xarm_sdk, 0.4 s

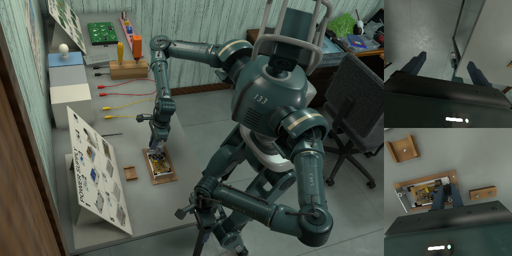R 400 -168 52, 20 -2 -98, -11 -99 0, 17. L 402 257 104, 0 1 -100, -11 -99 -1, 100. Base. Camera 778 715 1129, -38 -60 -70, -90 42 12
right.set_servo_cartesian([400.2, -168.4, 51.7, 180.0, -11.9, -6.4])
right.set_gripper_position(131)
left.set_servo_cartesian([402.1, 256.6, 103.8, -179.4, 0.2, -6.1])
left.set_gripper_position(771)
base.move(0.0, 0.0, 0.0)

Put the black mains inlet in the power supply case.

right.set_servo_cartesian([400.6, -169.5, 48.1, 179.7, -11.4, -6.3])
right.set_gripper_position(68)
left.set_servo_cartesian([402.1, 256.3, 103.8, -179.4, 0.2, -6.1])
base.move(0.0, 0.1, 0.0)
